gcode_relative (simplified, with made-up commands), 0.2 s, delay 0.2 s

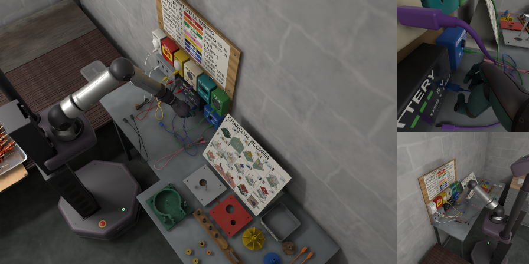R 662 -157 40, 57 -2 -82, -3 -100 0, 14, tips 17 26 106, 17 68 108, 7 44 75, -10 41 66, -21 39 60. Base. Camera 26 -1000 1634, 32 39 -87, 79 -61 1

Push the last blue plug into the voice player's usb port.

G91 G1 X-13.6 Y0.6 Z-0.7 A-0.5 B-0.3 C7.7 S14.6
M100 (middle) 0.0 -0.1 -1.2
